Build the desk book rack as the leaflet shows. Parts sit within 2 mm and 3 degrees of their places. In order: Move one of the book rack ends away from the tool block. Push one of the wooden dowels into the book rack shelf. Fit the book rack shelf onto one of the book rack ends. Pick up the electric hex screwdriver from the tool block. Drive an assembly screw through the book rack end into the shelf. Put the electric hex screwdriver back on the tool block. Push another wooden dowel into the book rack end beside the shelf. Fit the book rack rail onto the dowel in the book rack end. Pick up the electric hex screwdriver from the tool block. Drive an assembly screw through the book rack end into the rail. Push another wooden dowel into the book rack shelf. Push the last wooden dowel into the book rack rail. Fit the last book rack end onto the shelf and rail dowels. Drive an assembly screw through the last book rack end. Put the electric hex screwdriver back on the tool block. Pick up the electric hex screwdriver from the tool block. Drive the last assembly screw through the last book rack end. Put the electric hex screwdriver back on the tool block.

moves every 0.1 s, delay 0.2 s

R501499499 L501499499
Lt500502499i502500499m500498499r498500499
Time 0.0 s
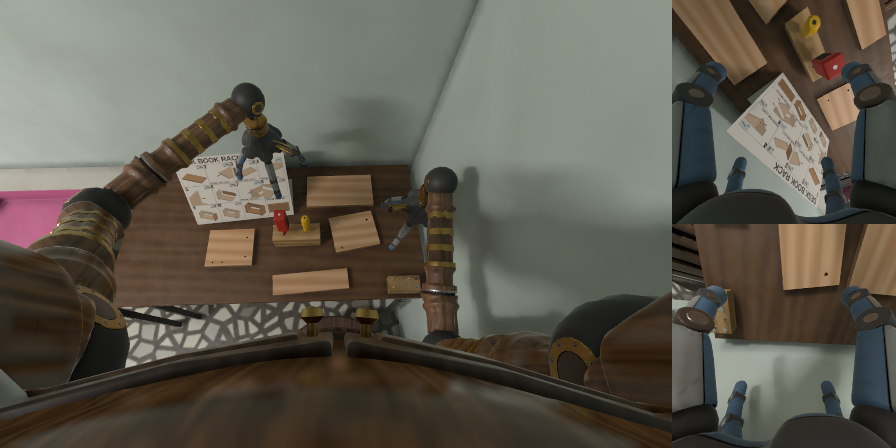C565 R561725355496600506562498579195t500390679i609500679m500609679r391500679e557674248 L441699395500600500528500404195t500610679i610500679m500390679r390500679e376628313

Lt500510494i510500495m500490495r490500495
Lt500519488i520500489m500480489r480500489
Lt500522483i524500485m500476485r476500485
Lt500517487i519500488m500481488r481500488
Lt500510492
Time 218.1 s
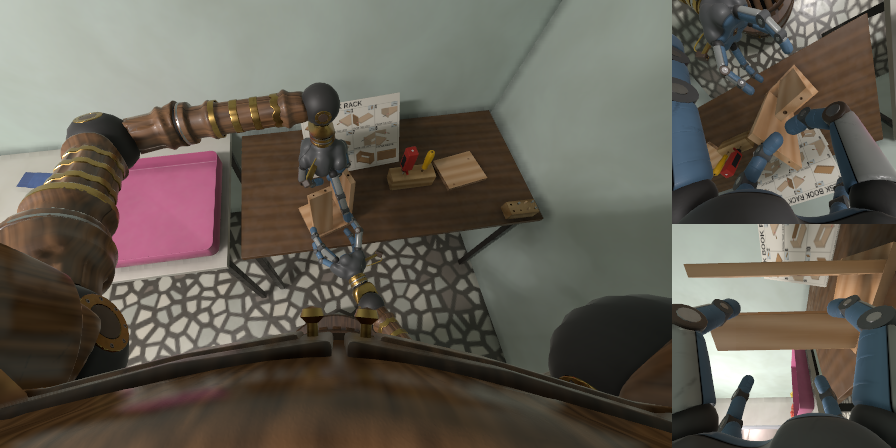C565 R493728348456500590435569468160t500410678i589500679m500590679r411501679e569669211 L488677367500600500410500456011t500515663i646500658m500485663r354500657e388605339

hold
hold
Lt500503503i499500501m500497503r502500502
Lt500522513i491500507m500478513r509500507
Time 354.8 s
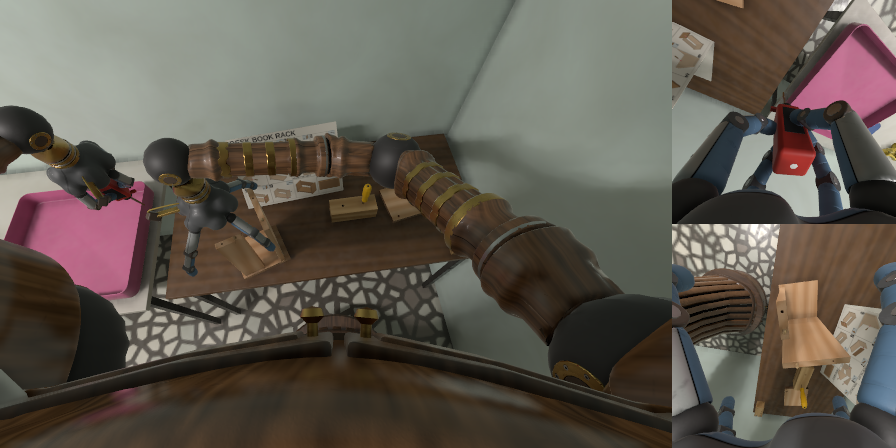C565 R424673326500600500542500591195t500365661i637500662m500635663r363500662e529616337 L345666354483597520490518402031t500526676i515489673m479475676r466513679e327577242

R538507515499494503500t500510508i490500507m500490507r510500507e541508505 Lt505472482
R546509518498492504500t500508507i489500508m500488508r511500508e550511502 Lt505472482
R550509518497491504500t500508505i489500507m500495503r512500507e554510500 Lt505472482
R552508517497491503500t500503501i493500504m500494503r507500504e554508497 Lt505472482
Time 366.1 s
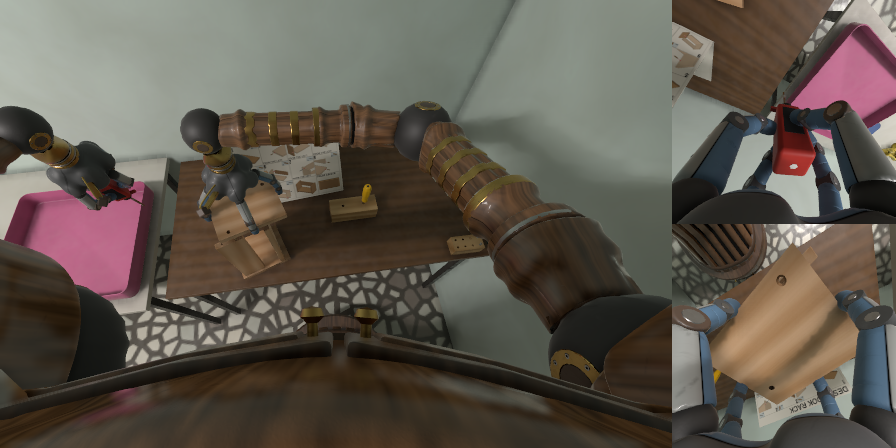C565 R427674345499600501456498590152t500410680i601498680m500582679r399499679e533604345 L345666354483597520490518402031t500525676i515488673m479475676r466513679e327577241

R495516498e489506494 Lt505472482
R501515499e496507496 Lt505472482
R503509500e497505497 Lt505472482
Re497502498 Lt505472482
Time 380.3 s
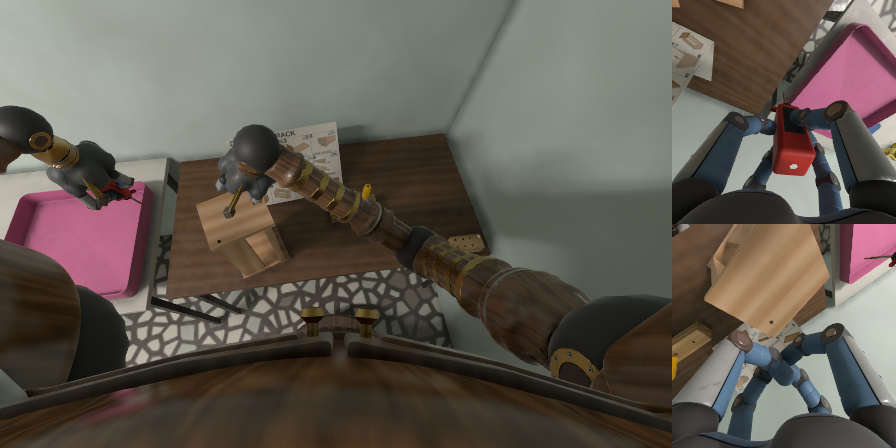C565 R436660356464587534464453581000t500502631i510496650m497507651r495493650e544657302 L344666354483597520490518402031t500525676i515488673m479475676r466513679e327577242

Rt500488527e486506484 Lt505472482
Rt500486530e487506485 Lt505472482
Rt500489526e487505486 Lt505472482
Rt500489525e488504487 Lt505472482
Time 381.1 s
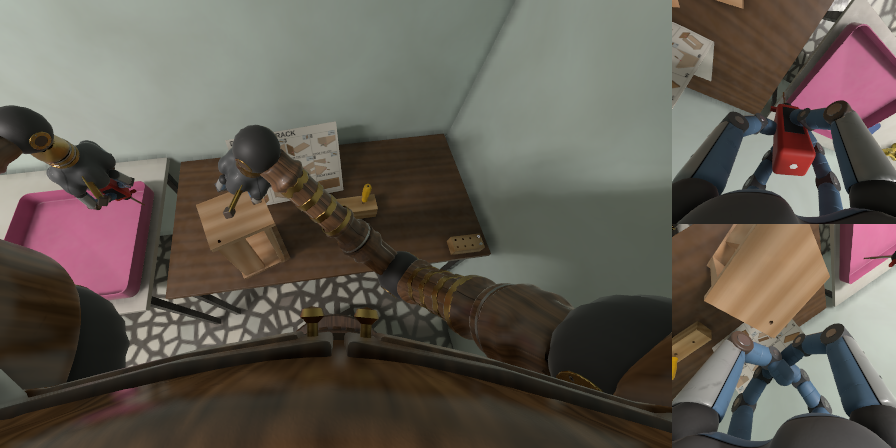C565 R436661356464587534464453581000t500502631i510496650m497507651r495493650e536661291 L344666354483597520490518402031t500525676i515488673m479475676r466513679e327577242

Rt500489525 Lt505472482
Rt500488526 Lt505472482
R504502499500500501500 L504495499500501500500t505472482
R509507501501501503500t500488525 L510489499500503500500t505472482
R517514503502502506500t500488526 L519481500500505501500t505472482
R526523505503503509500 L528472502499507501500t505472482
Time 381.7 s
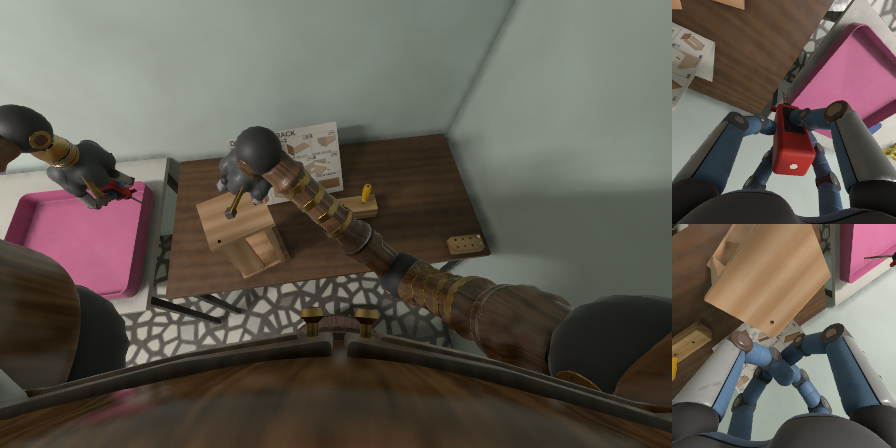C565 R438662356462586535466452581000t500502631i510496650m497507651r495493650e538663289 L346664354484597520488518402031t500525676i515488673m479475676r466513679e327576242

R533528507505505512500 L535467503498509500500t505472482
R536529506506507513500 L538467504498511500500t505472482e498480518
R536529505505508513500 L537469503499511501500t505472482e499479519
R536528503506509514500t500489526 L537470503499511500500t505472482
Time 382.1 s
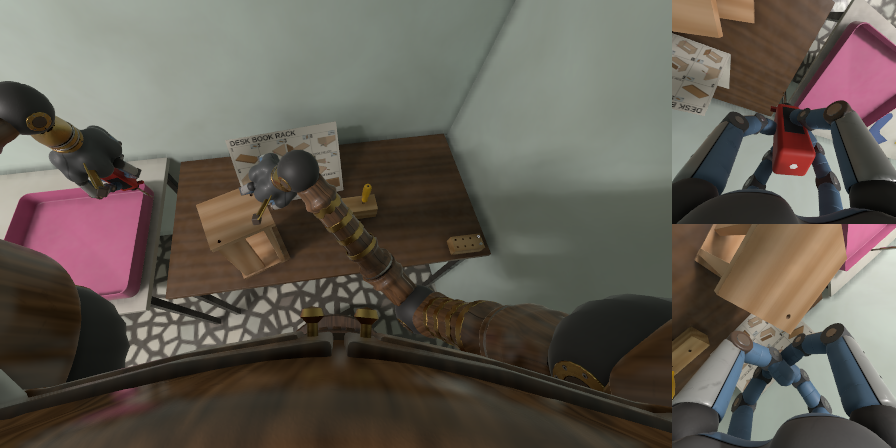C565 R452675360450575544483442580000t500501631i510496650m497507651r494493650e548672266 L362650356486597520473516405031t500525676i515488673m479475676r466513679e325568248

R537527501507511515500t500488527 L538472504499511500500t505472482i472510480
R538527498507513515500t500487530e518497431 L540472505499512500500t505472482
R540529496508514516500t500488527e523493436 L544473504499513500500t505472482
R541531493510514516500e521490437 L546475504499514501500t505472482
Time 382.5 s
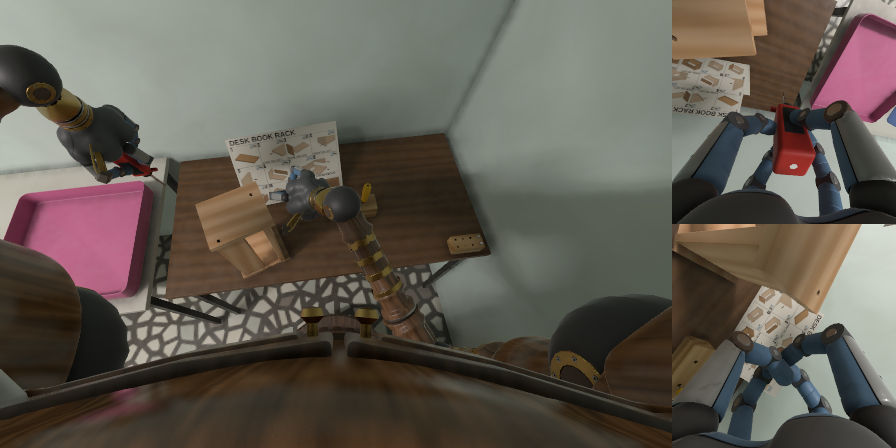C565 R466685362445561557506435576000t500501631i510496650m497507651r494493650e556674236 L377639358489597521459515410031t500525676i515488673m479475676r466513679e326561258

R541532491511515516500e515488441 L548477505499514501500t505472482
R537532488511515515500t500487528e514486451 L547480505499514500500t505472482
R531533485511513514500t500486530e516488465 L545484505499513500500t505472482
R526535483512511513500t500488527e521491479 L545487504500513500500t505472482
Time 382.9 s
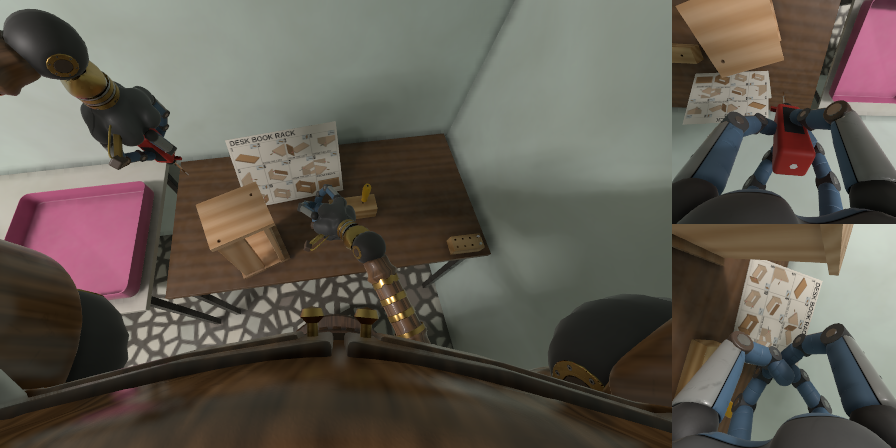C565 R482699359447538576537430561000t500502631i510496650m497507651r494493650e563669211 L397630361492597521440513421031t500525676i515488673m479475676r466513679e328555273

R522538482512510511500t500486529 L546489504500514500500t505472482
R519539481512508510500t500487528e529499508 L547492505500514500500t505472482e515495538
R514540481511505508500t500487527e523502517 L550495506500514501500t505472482e518496541
R510538482511503506500t500487528e513505522 L553498505500515501500t505472482e521500543
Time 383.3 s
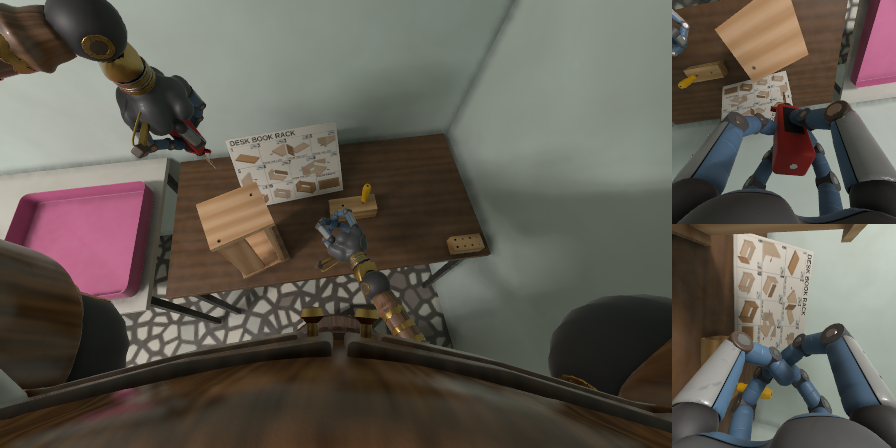C565 R493714352455515588557429542000t500502631i510496650m497507651r494493650e575666207 L417625364497598522425512435031t500525676i515488673m479475676r466513679e334552290

R507530487508502505500 L554503505500516500500t505472482e523503543
R503519491505501503500 L553507505501516500500t505472482e525506542
R501509495t500486528 L551511504501516500500t505472482e528507541
L551514503501515500500t505472482
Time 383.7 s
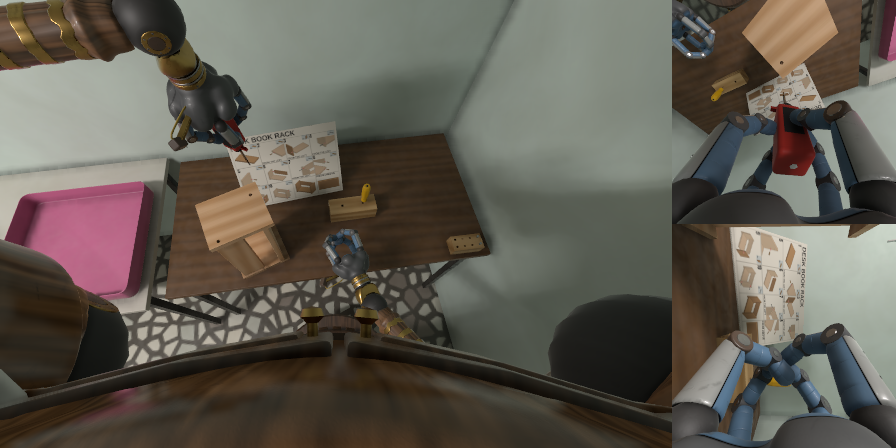C565 R495728346456501590563429531000t500503632i510496650m497507650r494493650e578668214 L440627367500597522411511455031t500525676i515488673m479475676r466513679e344552309

L550517504501514500500t505472482
L549520504501514501500t505472482
R501499499t500488527 L548523504502514501500t505472482e535515534
Rt500486529 L547525504502514500500t505472482e534515530
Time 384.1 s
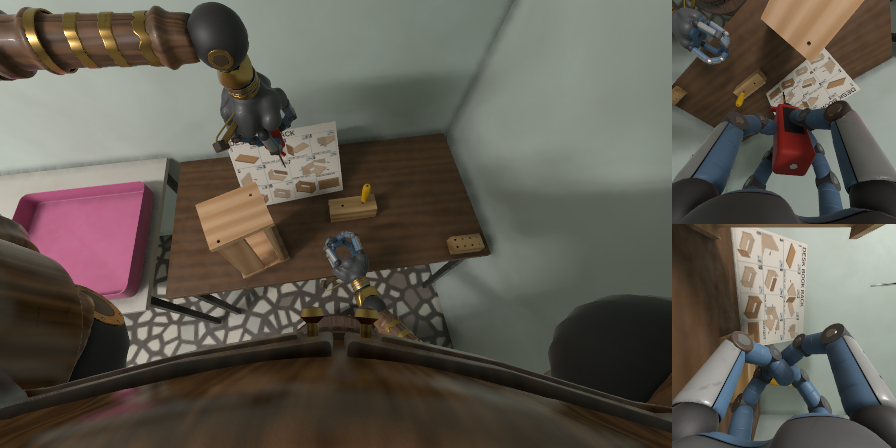C565 R495728346457501590563429531000t500502631i510496650m497507651r494493650e578668214 L462636369504597522403510476031t500525676i515488673m479475676r466513679e359558327

R501499499501500500500t500488527 L545527504502514500500t505472482e534518526
Rt500489526 L543529504502513500500t505472482e534519524
Rt500487529 L540529503502511500500t505472482e534521521
Rt500489526 L535528502502510500500t505472482e530518517
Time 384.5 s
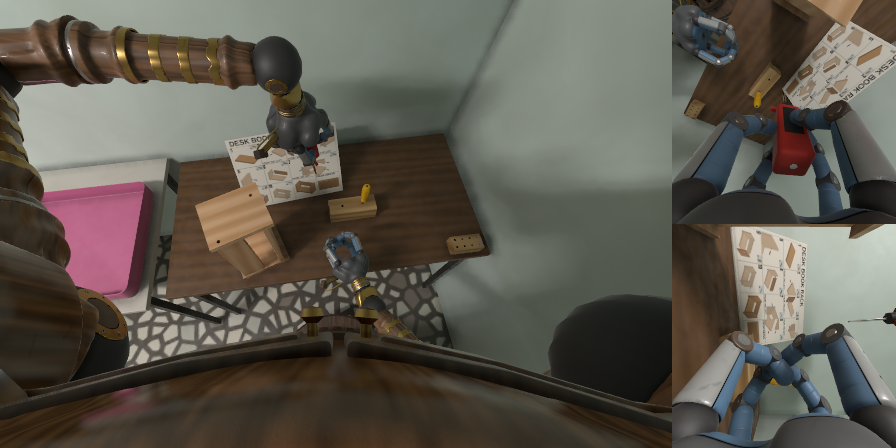C565 R495729346457500590563429531000t500502631i510496650m497507651r494493650e578668214 L482649372508597523400509497031t500525676i515488673m479475676r466513679e375565340

Rt500487528 L526521501501508500500t505472482
Rt500488526 L517513501501505500500t505472482
Rt500487529 L507505500t505472482
Rt500487528 L501500499501501499500t505472482
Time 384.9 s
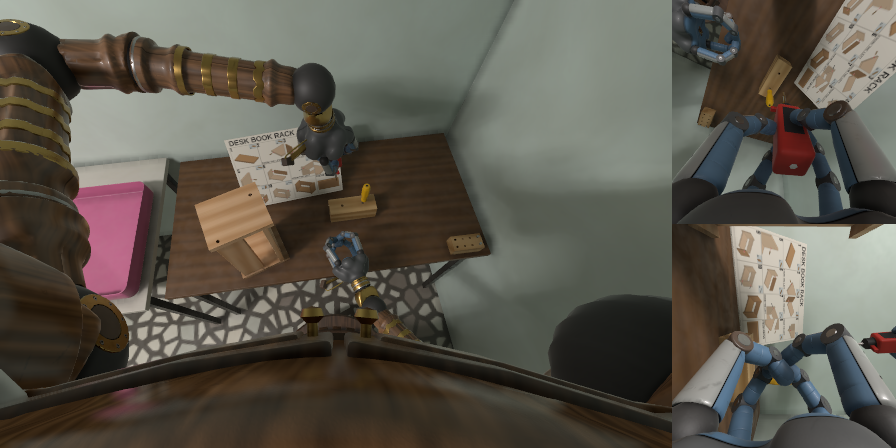C565 R495728345457500590564429531000t500502631i510496650m497507651r494493650e578668214 L494659373510597523401508510031t500525676i515488673m479475676r466513679e386571346

Rt500487527 Lt505472482
Rt500487528 Lt505472482
Lt505472482
Lt505472482
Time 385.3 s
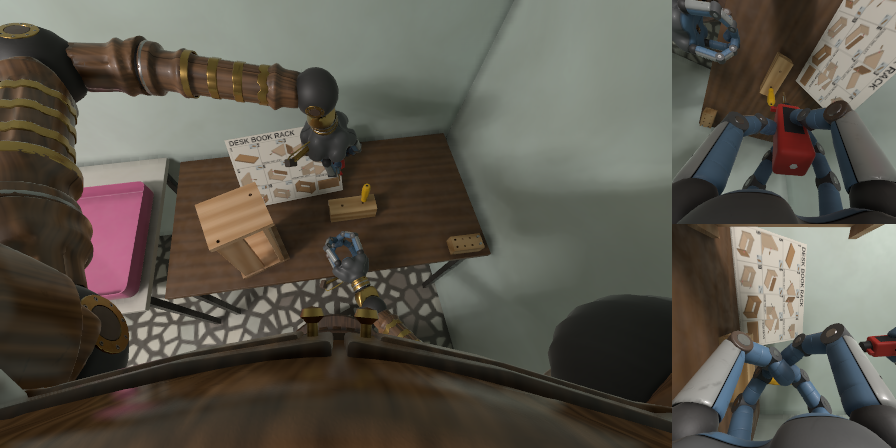C565 R495728345457500590563429531000t500502631i510496650m497507650r494493650e578668214 L495659373511597523401509511031t500525676i515488673m479475676r466513679e386572346

R500500499t500486528 Lt505472482
R499500499 Lt505472482
L499498498t505472482
Lt505472482
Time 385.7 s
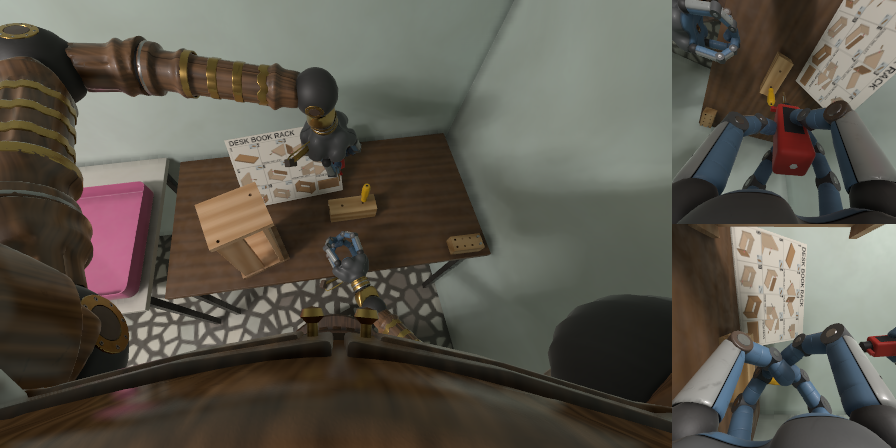C565 R495728345457500590563429531000t500502631i510496650m497507651r494493650e578668214 L495659373511597523401509511031t500525676i515488673m479475676r466513679e386572346

Rt500489526 Lt505472482
Rt500487528 Lt505472482
Rt500484530i501506381m508504378r496501377 Lt505472482
Rt500467540i477505408m508478405r524500404 Lt505472482
Rt500431549i471503465m507471461r532498459 Lt505472482
Rt500407548i511503519m509508516r497497514 Lt505472482
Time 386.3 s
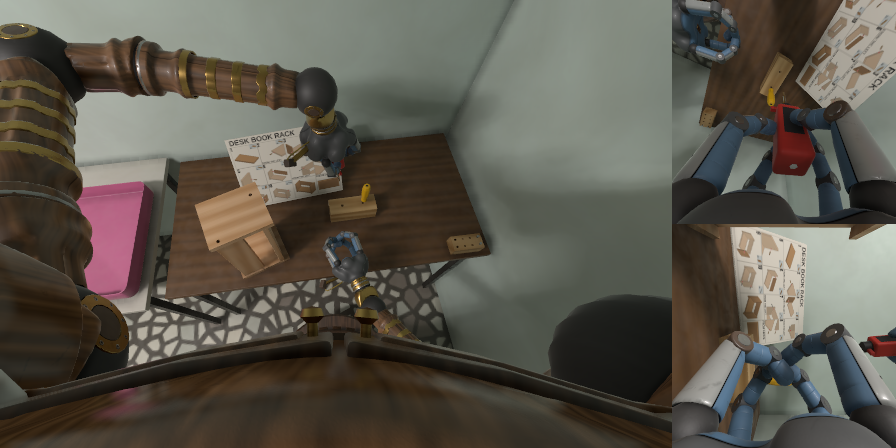C565 R495728346457500590563429531000t500501631i509496650m496507651r494493650e578668214 L495659373511597523401509511031t500525676i515488673m479475676r466513679e385572346

Rt500400544i583504535m511580535r428498536 Lt505472482r556492455
Rt500411533i597505526m506603529r404505524 Lt505472482
Rt500458498i581503505m503586508r417505507 Lt505472482
Rt500485498i540502491m501546492r452507492 Lt505472482
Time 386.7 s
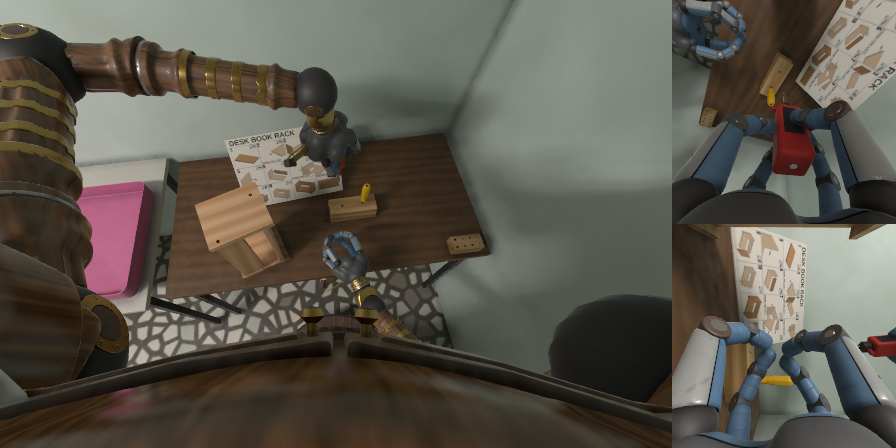C565 R495728346457500590563429531113t500414679i554498685m501546684r456488683e578668214 L495659373511597523401509511031t500525676i515488673m479475676r466513679e385572346

Ri515502494m500518494r480507494 Lt505472482
Rt500498500i505501497m499506497r492505497 Lt505472482 B500499497
Rt500499501i500500499m499498499r498503499 Lt505472482 B501497488
Rt500500501i499500499r500502499 Lt505472482 B502495475
